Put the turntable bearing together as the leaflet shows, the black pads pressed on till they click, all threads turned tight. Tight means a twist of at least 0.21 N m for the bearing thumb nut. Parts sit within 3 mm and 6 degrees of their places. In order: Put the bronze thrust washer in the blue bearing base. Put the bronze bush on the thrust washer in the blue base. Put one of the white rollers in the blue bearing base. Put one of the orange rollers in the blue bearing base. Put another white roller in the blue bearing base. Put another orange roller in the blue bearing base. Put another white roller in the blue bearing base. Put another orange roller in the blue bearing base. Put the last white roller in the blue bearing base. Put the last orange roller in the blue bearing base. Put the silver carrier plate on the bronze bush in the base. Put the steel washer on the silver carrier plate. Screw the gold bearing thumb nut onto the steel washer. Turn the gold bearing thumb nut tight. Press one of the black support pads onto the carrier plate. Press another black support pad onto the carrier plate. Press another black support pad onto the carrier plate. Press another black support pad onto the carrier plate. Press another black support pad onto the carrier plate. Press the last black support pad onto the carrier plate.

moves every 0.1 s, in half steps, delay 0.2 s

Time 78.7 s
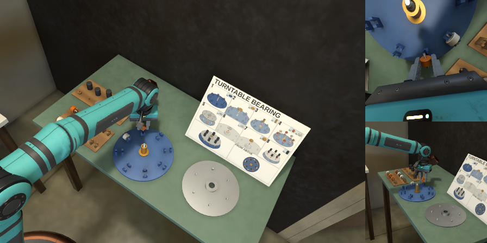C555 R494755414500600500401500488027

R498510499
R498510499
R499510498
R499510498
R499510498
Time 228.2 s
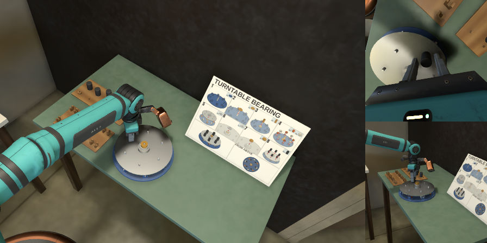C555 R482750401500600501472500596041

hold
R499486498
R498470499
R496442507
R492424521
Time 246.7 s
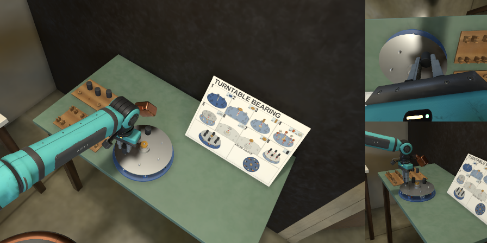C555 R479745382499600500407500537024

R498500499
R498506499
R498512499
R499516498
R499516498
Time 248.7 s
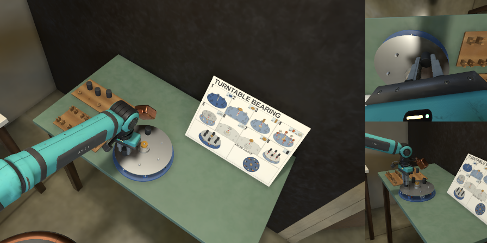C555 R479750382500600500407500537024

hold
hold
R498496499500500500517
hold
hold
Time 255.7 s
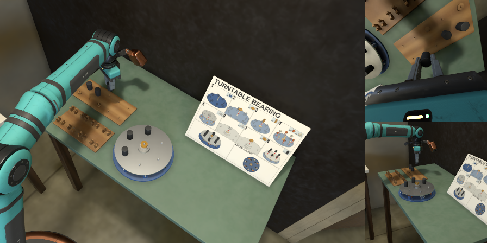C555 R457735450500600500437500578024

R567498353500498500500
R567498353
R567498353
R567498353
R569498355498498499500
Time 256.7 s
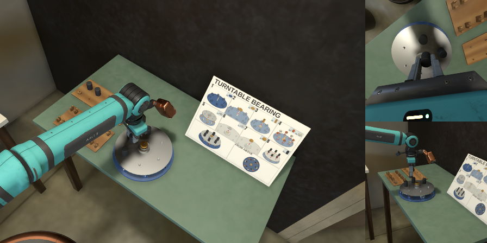C555 R487734384499600501436498577024

R523558450
R510548478
R502526494
hold
hold
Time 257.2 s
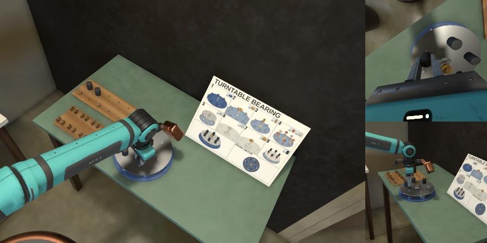C555 R494744370500600500435500576024

hold
hold
R498498499
R496498501
hold
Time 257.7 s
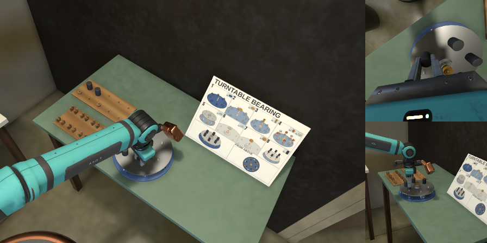C555 R494745370500600500435500576024

hold
hold
hold
hold
hold
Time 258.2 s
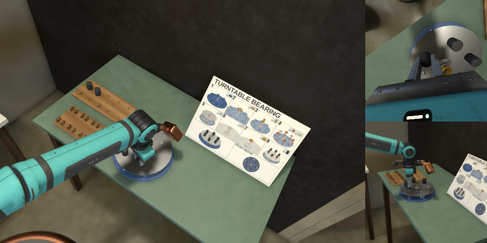C555 R494745370500600500435500576024

hold
hold
R498502499
R500506500
R500512500
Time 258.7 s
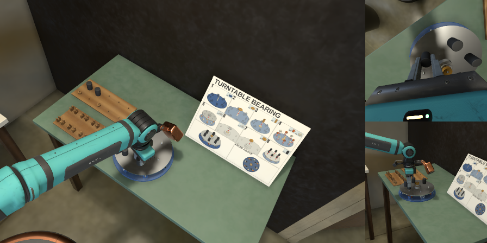C555 R494745370500600500435500576024

R501514498
R499516498
R499514498
R498514499
R498514499
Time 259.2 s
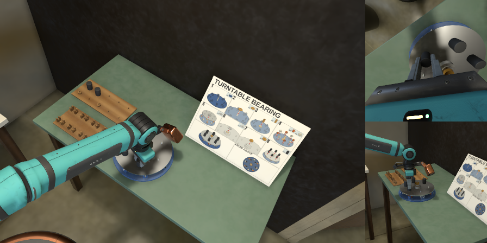C555 R494749370500600500435500576024

R498514499
R498516499
R498518499
R498518499
hold
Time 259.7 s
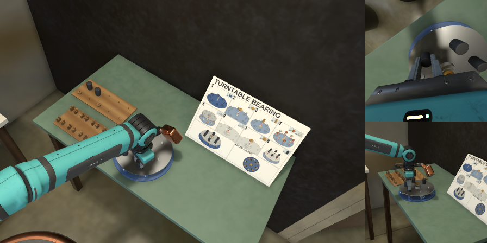C555 R494750370500600500435500576024

hold
R498510499
R498504499
R498500499
R498498499
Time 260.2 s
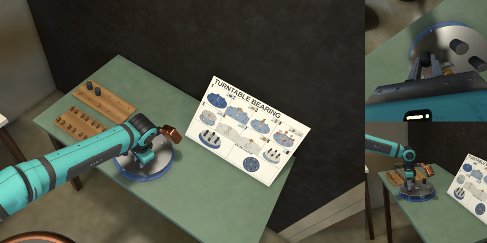C555 R494750370500600500435500576024

hold
hold
R498498499500500500517
hold
hold
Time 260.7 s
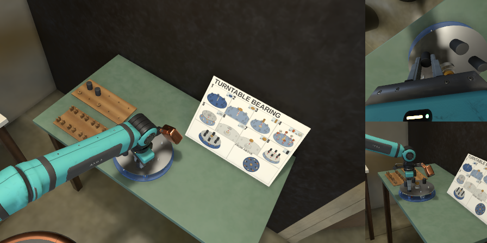C555 R494750370500600500435500576026

hold
hold
hold
R499484498
R498466499
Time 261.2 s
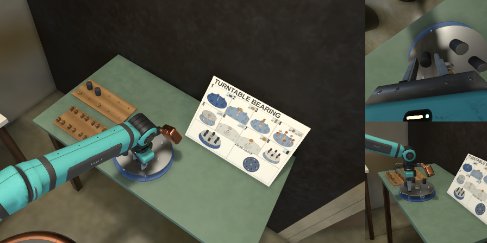C555 R494750370500600500435500576041

R493438509
R483420524500502500500
R461428562500508500500
R441454597500514500500
R425482624500518500500
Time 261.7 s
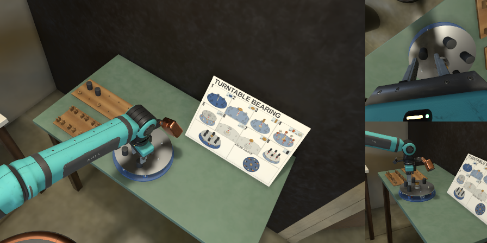C555 R492739373500600500436500577041

R418496633500520500500
R418502634502522501500
R418504634501522502500
R418504634501522502500
R418504634499522502500
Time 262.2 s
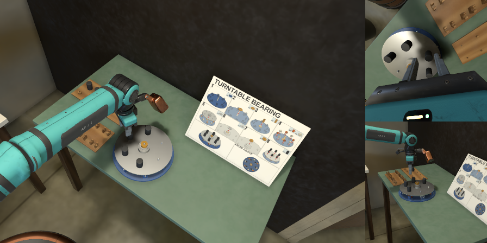C555 R476736401501600500448500586041

R418504634502522501500
R418504634502524501500
R418504634502524501500
R418504634502522501500
R418506634501520502500
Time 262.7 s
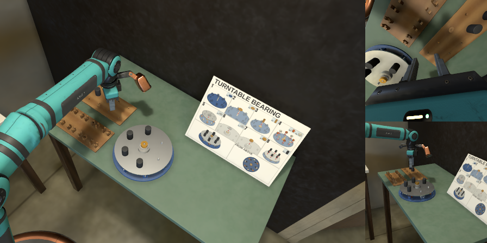C555 R458737431500600500464500593041

R422510627501520502500
R436530606
R452552580502508501500
R473556544
R486544519
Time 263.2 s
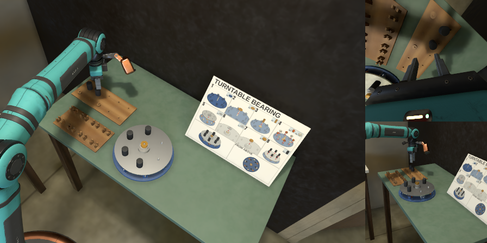C555 R441741460500600500478500598041

R498522501
R499508498
R501500498500500500500
hold
hold
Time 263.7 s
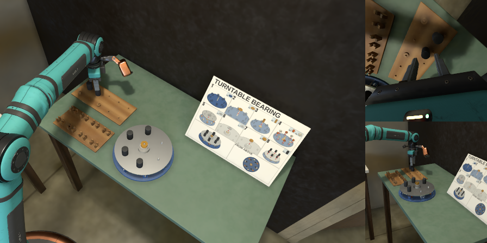C555 R438749464500600500479500598041

hold
hold
R501496496
hold
hold
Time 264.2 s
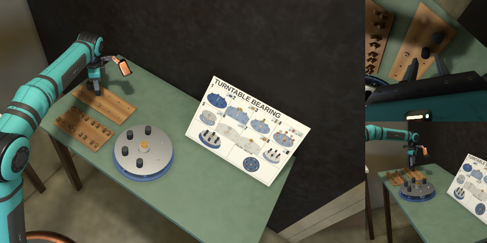C555 R438749464500600500479500598041

R501496496
hold
hold
hold
R501498498
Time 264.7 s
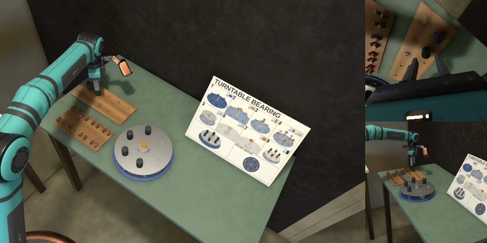C555 R438749464500600500479500598041

hold
hold
R501502498
R501510496
R501524496
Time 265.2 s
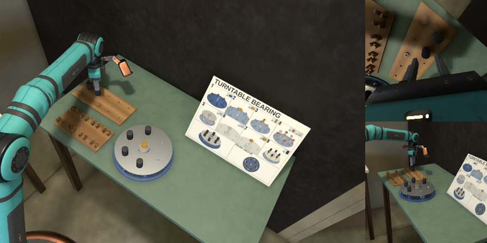C555 R438749464500600500479500598041

R499534498
R499538498
R499534498
R501524498
R501516498
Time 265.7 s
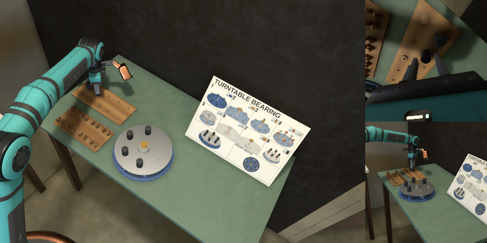C555 R438756464500600500479500598041

R501508498
R501502496
hold
R501496498500500500460
hold
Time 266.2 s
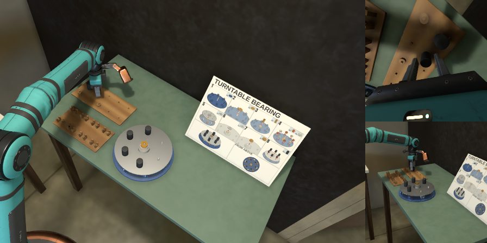C555 R438759464500600500479500598041

hold
hold
hold
hold
R501484496
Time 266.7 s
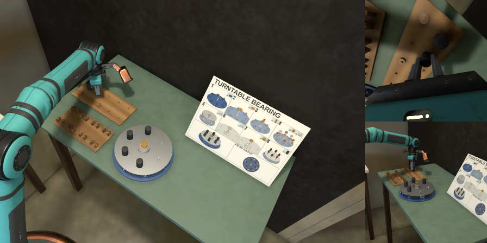C555 R438759464500600500479500598024

R501466496
R501434496
R502408494
R519388476
R539388451
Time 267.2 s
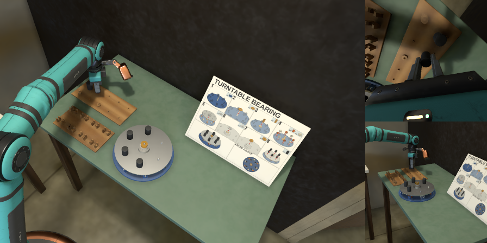C555 R438752464500600500479500598024

R569418418
R589456394
R598486383
R601494379
R601496379
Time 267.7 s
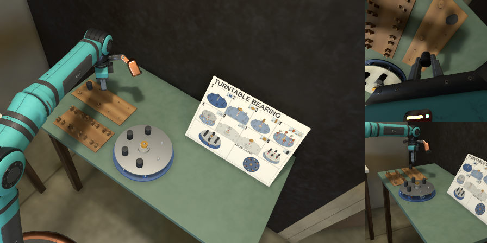C555 R451734449499600500479500598024

R602498377
R602498377
R602498377
R604498378
R602498377
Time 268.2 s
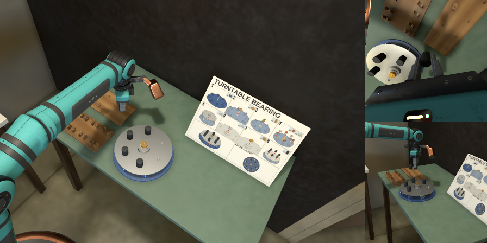C555 R474734421499600500479499598024

R604500378
R602498377
R603500380
R598506383
R582528403
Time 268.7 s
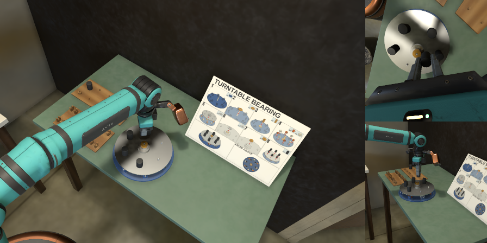C555 R497734394499600501479499598024

R560552428
R532558461
R513548483
R502526494
hold
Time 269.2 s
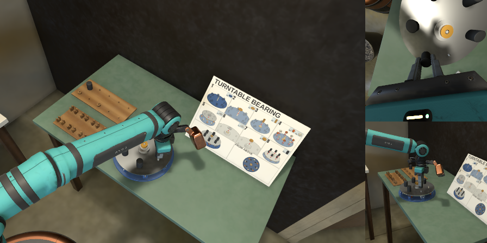C555 R512743377499600500479500598024

hold
hold
hold
hold
R498498501
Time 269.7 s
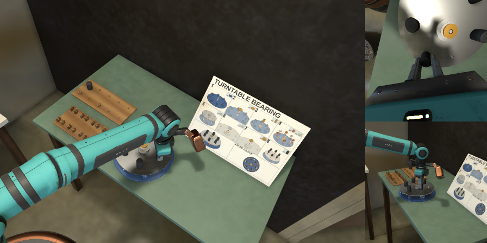C555 R512745376500600500479500598024

R496498501
hold
hold
hold
hold
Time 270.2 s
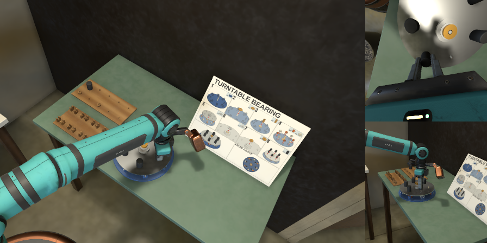C555 R512745377500600500479500598024

hold
hold
hold
hold
R500502500
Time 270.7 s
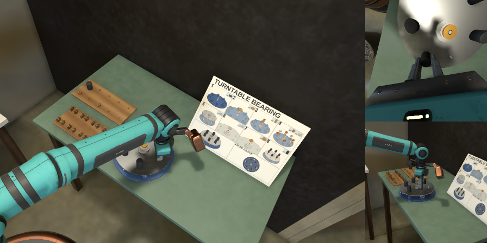C555 R512745377500600500479500598024

R501506502
R499510502
R500512500
R498514499
R498514499
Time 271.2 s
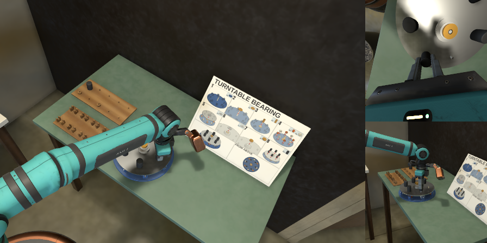C555 R512747377500600500479500598024

R498514499
R498514499
R498512499
R498514499
R498516499
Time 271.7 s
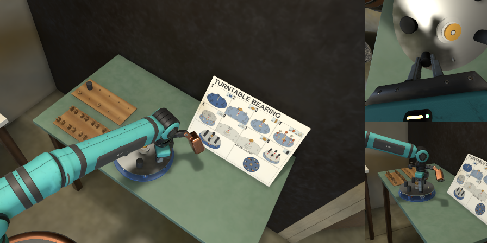C555 R512750377500600500479500598024

R498518499
hold
hold
R498510499
R498504499
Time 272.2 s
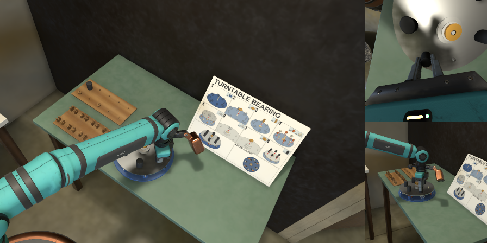C555 R512750377500600500479500598024

R498500499
R498496499
hold
hold
hold
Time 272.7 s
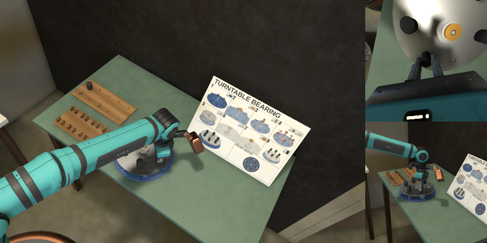C555 R512750377500600500479500598024

R498496499500500500517
hold
hold
hold
hold
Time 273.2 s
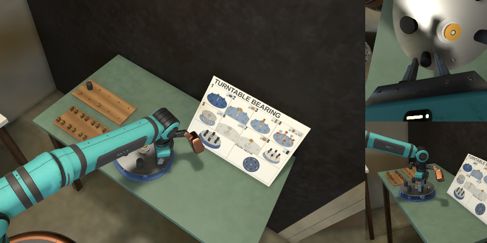C555 R512750377500600500479500598041

hold
R499486498
R496472499
R493444504
R483424516
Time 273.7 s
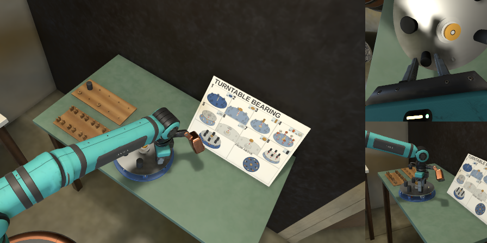C555 R512749377500600500479500598041

R458428544
R430448576
R409476599
R403490607
R400500609502502501500
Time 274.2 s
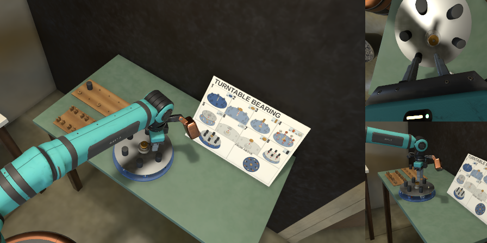C555 R504736386500600500479500598041

R400502609
R398502608
R398502608
R399502610499502502500
R399502610
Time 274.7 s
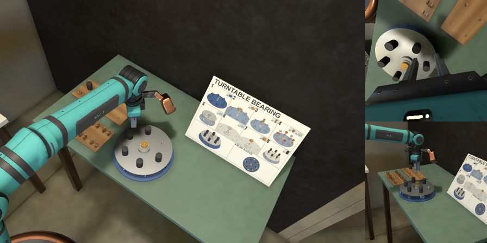C555 R482736411501600500480500598041

R400504609
R398502608
R400502609
R400502609
R402504609502502501500
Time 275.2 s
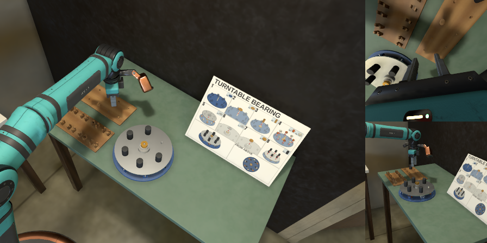C555 R459737436500600499481501598041

R401504607
R401506607
R406512602
R424532582
R446552557
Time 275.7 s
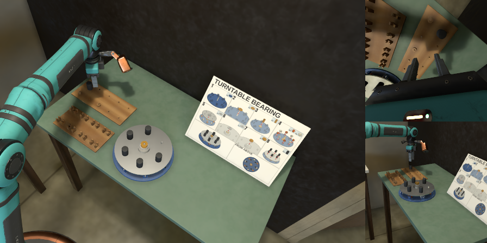C555 R436738461501600499481501598041

R471552529
R488540511
R498520501
hold
R501500498
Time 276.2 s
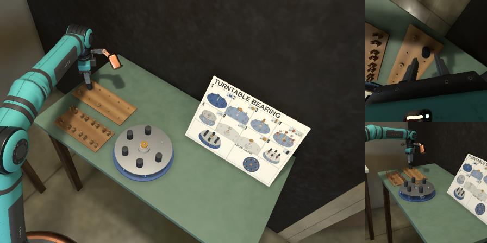C555 R427748472500600500481501598041

R501498498
hold
hold
hold
R501496496
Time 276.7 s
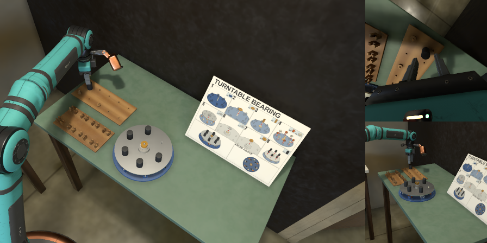C555 R427749472500600500481500598041

R503494497
hold
hold
hold
hold
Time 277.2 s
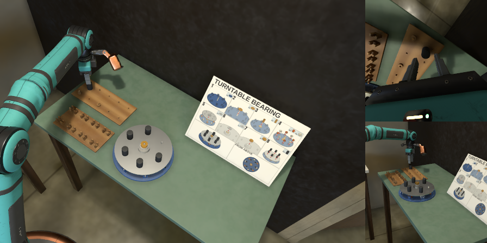C555 R427749472500600500481500598041

hold
hold
R499504496
R499510496
R499524496
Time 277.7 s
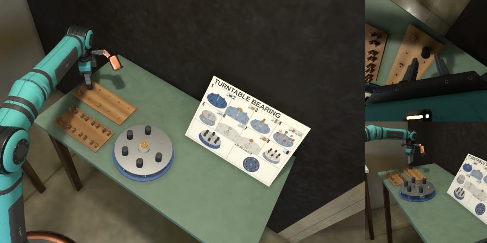C555 R427749472500600500481500598041

R501534498
R501538498
R501534496
R501524496
R501516496
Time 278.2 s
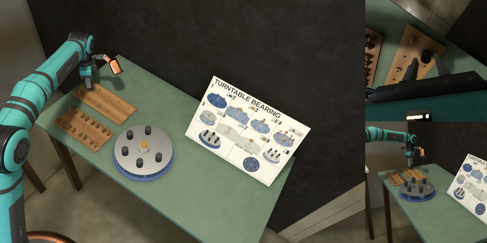C555 R427756472500600500481500598041

R501508498
hold
hold
R499496498502500501460
hold
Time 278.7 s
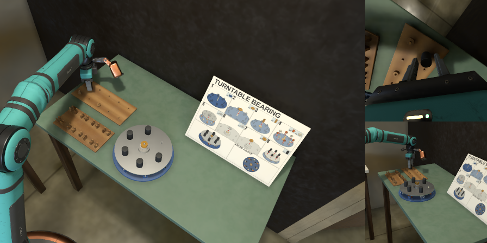C555 R428759472500600500481500598041

hold
hold
hold
hold
R501484498
